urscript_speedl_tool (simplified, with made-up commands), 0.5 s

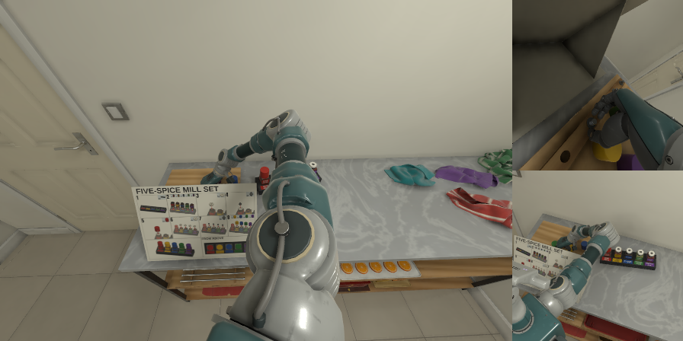R -208 665 490, 1 100 -2, -94 0 -34, 25, tips 15 27 125, 24 66 125, 6 67 125, -10 40 66, -22 39 59. Base. Head -70 45. Camera 709, 0 71 71, 100 0 0

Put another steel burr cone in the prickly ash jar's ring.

speedl(in_tool([-0.001, -0.001, 0.002, 0.00, 0.00, 0.00]), a=5)
rq_move(238)
set_thumb([0.000, 0.020, 0.001])
set_index([0.000, -0.018, 0.002])
set_middle([0.000, -0.019, 0.000])
set_ring([0.000, 0.000, 0.000])
set_little([0.000, 0.000, 0.000])
set_base([0.000, 0.000, 0.000])
set_head([0.00, 0.00])
